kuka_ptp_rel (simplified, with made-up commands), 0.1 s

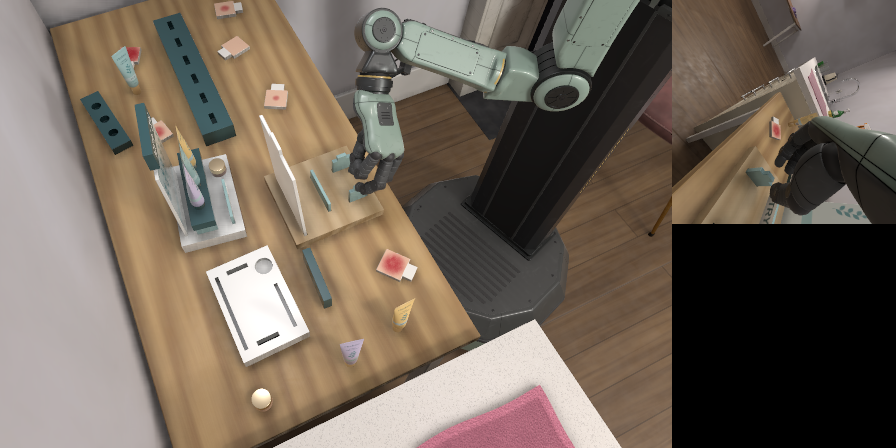R joints 47 -5 115 48 -103 -116, 428 -147 92, 45 -11 -89, 28 96 3, 24, tips 19 35 149, 31 77 150, 8 77 149, -13 48 80. Torso joints 717. Base. Camera 852 240 934, -33 -35 -88, -74 68 0

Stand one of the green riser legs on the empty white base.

PTP_REL {A1 0.16, A2 -0.03, A3 -0.71, A4 0.22, A5 0.25, A6 -0.78}
